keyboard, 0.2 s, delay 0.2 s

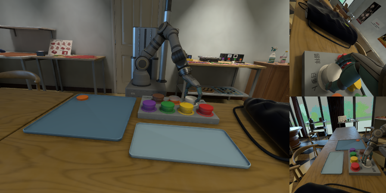R 245 241 637, 1 100 -1, 55 -1 -84, 56, tips 12 3 104, 20 71 106, 5 72 106. Base. Camera 299, 2 36 93, 100 -4 0

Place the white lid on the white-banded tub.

> a22 r15 w2 e2 z19 thumb 0 -8 0 index 0 9 0 middle 0 9 0
